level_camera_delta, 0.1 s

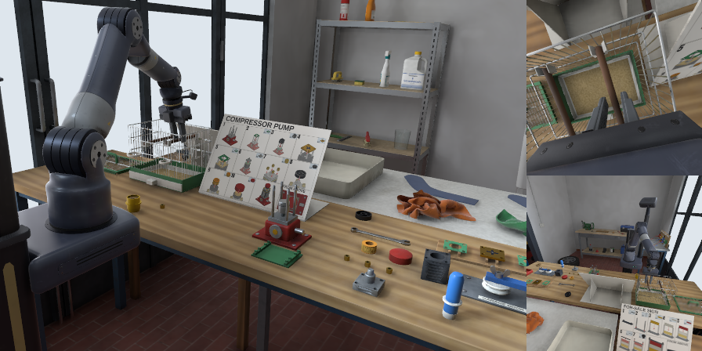R -288 366 1545, 12 98 17, 86 -1 -52, 26. Base. Camera 1362, 1 30 95, 100 -4 0

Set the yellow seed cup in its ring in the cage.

R500500500500500500500 B500500500
